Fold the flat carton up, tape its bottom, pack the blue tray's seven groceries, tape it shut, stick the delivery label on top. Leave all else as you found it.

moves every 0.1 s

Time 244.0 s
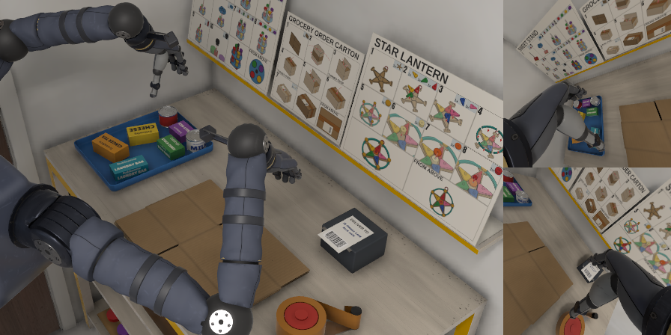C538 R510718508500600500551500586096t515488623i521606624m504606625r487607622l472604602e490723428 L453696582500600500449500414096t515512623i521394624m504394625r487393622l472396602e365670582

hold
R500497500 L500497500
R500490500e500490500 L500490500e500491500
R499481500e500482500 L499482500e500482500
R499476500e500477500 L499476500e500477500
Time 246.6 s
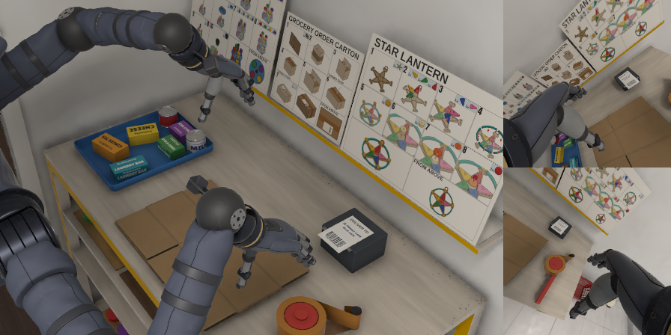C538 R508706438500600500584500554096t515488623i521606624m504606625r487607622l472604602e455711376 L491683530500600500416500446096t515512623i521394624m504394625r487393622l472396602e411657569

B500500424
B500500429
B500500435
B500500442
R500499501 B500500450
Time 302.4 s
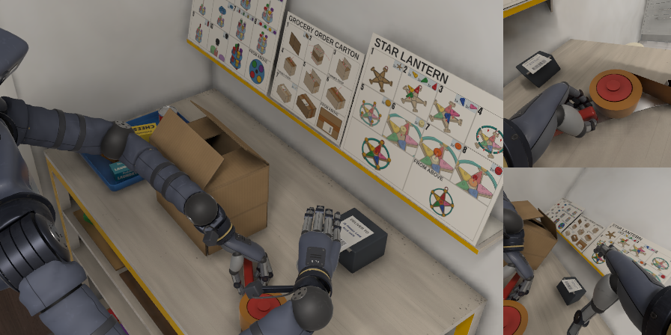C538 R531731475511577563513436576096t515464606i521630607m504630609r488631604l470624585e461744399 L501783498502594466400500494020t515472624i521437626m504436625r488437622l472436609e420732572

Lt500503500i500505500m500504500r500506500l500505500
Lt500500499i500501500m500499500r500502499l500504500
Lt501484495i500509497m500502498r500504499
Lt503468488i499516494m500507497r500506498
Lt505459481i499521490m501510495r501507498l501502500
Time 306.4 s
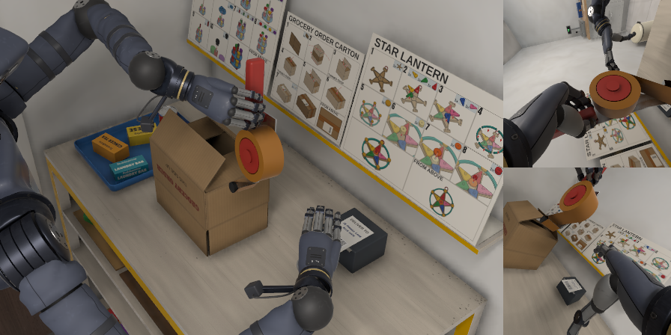C538 R531731475510577563513436576096t515464606i521630607m504630609r488631604l470624585e461744399 L503674519579545542449510585016t515471624i523440625m504440624r488441622l473442609e413658588

L501447532500495489500e480488512
L496455527500495489500e482490511
L494467520500496491500e486493508
L496482510
L499494503
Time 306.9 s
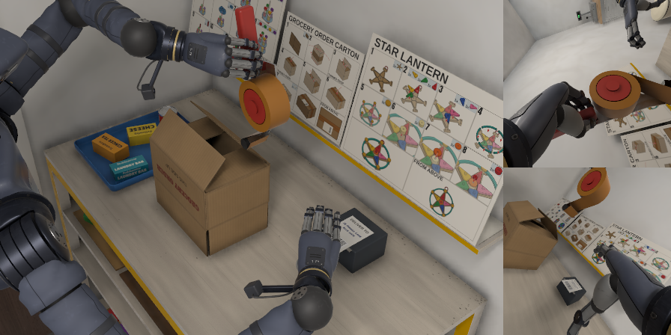C538 R531731475511577563513436576096t515464606i521630607m504630609r488631604l470624585e461744399 L502657531581534547445517582016t515471624i523440625m504440624r488441622l473442609e405654593

hold
L500499499499499499500
hold
L498499500
Lt503460481
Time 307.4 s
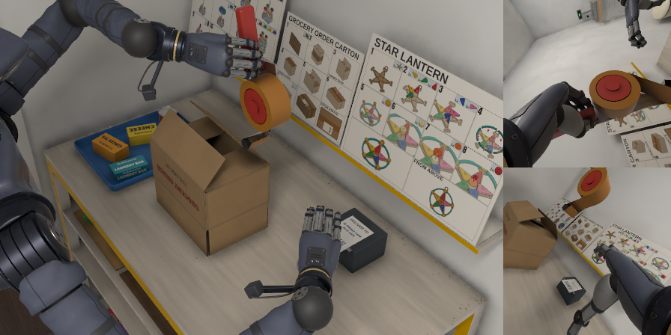C538 R531731475511577563513436576096t515464606i521630607m504630609r488631604l470624585e461744399 L502657530581534548445518581016t515471624i523440625m504440624r488441622l473442609e405654593

Rt516509506i501502499m500502500
Rt548539510i503506496m500505501r499503499l499501499
Rt565573498i504508495m501515498r497506498l496500499
Rt551600476i504509493m501519494r496512495l493501499
Rt506602460m501516493r496511494l492500499
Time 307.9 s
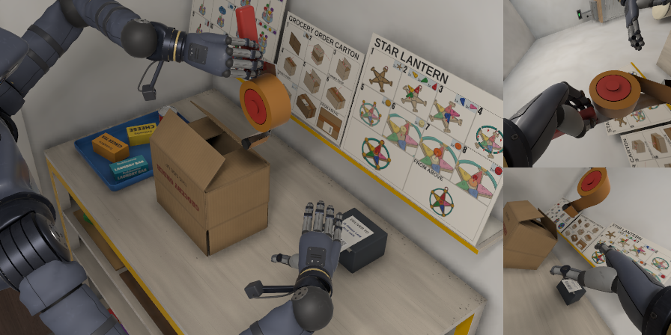C538 R531731475511577563513436576082t588547599i525640600m504649605r485641601l465624585e461744399 L502657530581534548445518581016t515471624i523440625m504440624r488441622l473442609e405654593

Rt476574467i502505496l494500499
Rt472538483i501503497l496501498
Rt483514493l498501498 Lt504460481
R497498501t491505498l498502497
R487492506499499501500t495503499i500499500
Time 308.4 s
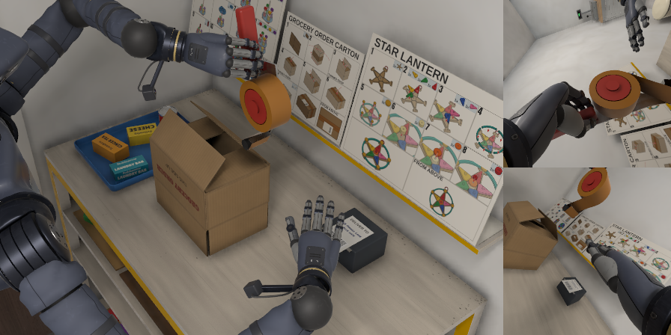C538 R530730476510577563513436576029t557603574i526641600m505653602r483645597l460622586e460744399 L502657530581534548445518581016t515471624i523440625m504440624r488441622l473442609e405654593

R476485511498498503500i500499500l499501498
R463478518496497504500t499500501i501503496
R453473523495497505500
R447473525495497505500l500503497
R446475525495497505500
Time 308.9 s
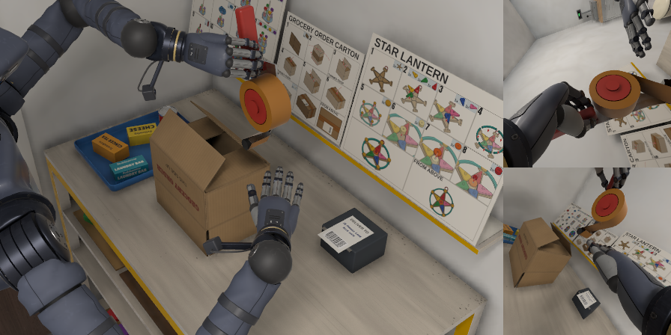C538 R507718486501582557514444582028t555603575i527641601m505653602r483645597l460623586e461740395 L502657530581534548445518581016t515471624i523440625m504440624r488441622l473442609e405654593

R446477525495496504500t500500499i500503496l500503496
R446480526495496504500i500499500l500501499
R446483529496496503500i500503496l500499501
R448486533496496503500
R457491542495497502500t500501500l500499501e528495540
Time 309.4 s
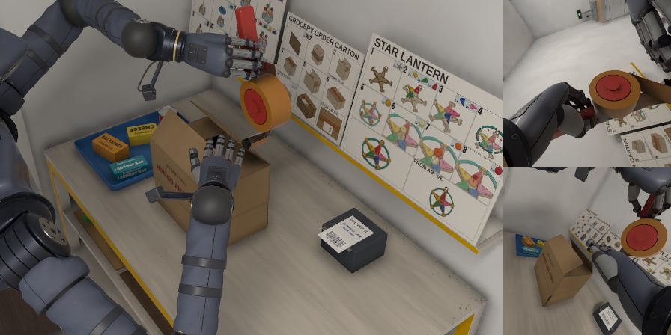C538 R478709502493587548511453588028t555604574i526640601m505653602r483645597l460623585e470733399 L502657530581534548445518581016t515471624i523440625m504440624r488441622l473442609e405654593

R469498552496497501500t499501500
R482505559497497500500t500501500i500499500 Lt505460481
R491512562497498499500i500503496
R494516562498498498500
R494518561499498497500
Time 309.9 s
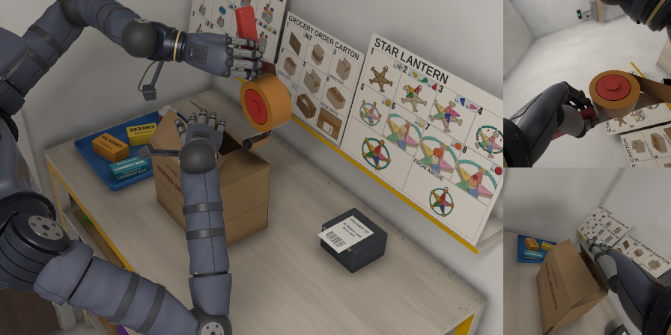C538 R470714534492590542506459591027t555604574i526640601m505653602r483645597l460623585e481733430 L502657531581534548445518581016t516471624i523440625m504440624r488441622l473442609e405654593

R495521560500499496500
R495524559500500496500
R495527558501500496500i500499500
R495528556501500495500i501503496
R496525546501501496500
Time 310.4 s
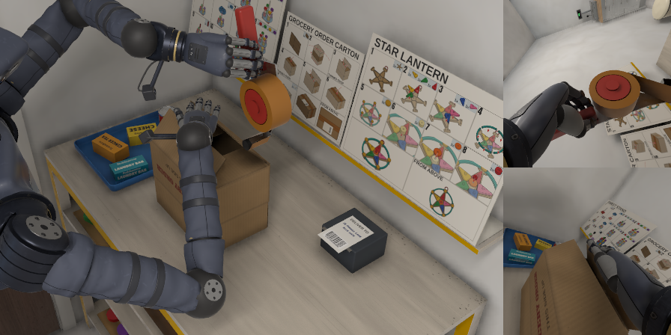C538 R468727565498591541502459591027t555604574i526640602m505653602r483645597l460623585e477736455 L502657531581534548445518581016t516471624i523440625m504440624r488441622l473442609e405654593

R498519534502501497500
R499512518i500503496
R500505505501500499500i500499500
Ri500503496
R501500499
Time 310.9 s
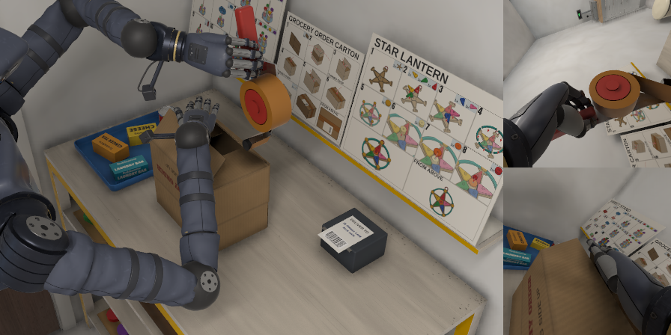C538 R467731572501590543501457590027t555604574i526639602m505653602r483645597l460623585e474738461 L502657530581534548445518581016t516471624i523440625m504440624r488441622l473442609e405654593

R501501500
R501506500
R500513499499499500500i500499500
R495518495i500502497
R489521492499500500500i500499500
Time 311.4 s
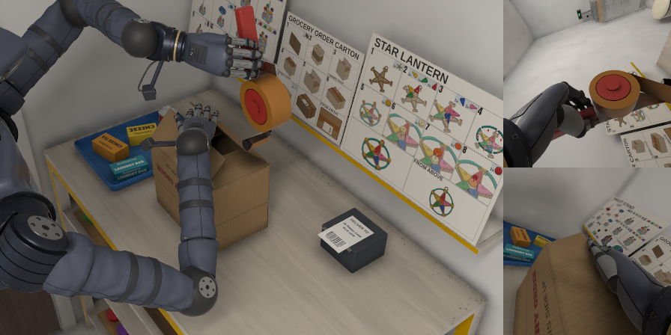C538 R466737571500591542500458591027t555604574i526639602m505654600r483645597l460623585e473740459 L502657531581534548445518581016t516471624i523440625m504440624r488441622l473442609e405654593

R487523490497500500500i501505494
R489525490494500500500
R494525493492500500500i501505494m499498502
R498524497492500500500t500499502i501504495m499498503
R500521499494500500500i501503494m499498503
